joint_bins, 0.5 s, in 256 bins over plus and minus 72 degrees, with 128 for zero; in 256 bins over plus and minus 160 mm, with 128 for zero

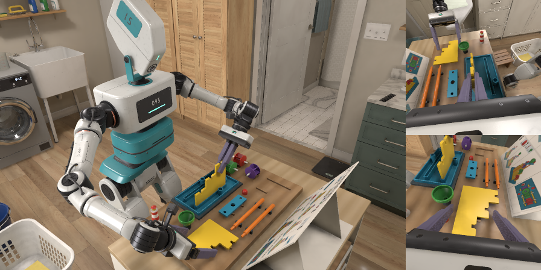R joints 69 50 -67 56 -60 82 -84, 574 -291 51, 9 70 -71, 99 -12 0, 116. L joints 64 24 -51 89 -85 82 -41, 481 -29 140, -9 -71 -70, -99 12 0, 8. Torso joints 322. Camera 987 -792 832, -52 69 -51, 81 59 -3

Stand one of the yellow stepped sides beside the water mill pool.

127 127 128 126 128 128 128 232 128 128 128 128 128 128 128 1 128
